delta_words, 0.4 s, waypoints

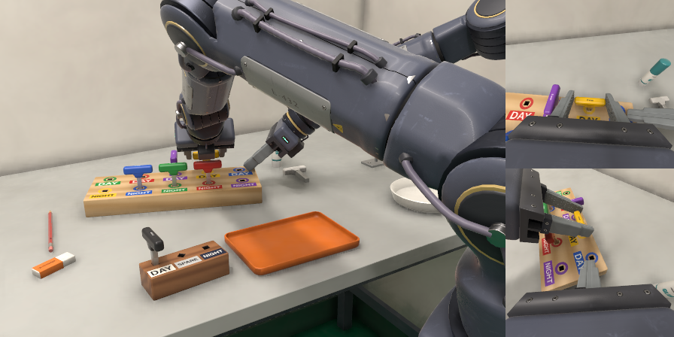R -15 337 973, -74 67 11, 14 0 99, 0. L -110 309 975, -10 61 78, 99 0 13, 58. Camera 387, -1 34 94, 100 3 0

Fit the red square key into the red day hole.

R right 1 down 6 near 2 tipright 1 L right 5 up 30 near 25 tipaway 0
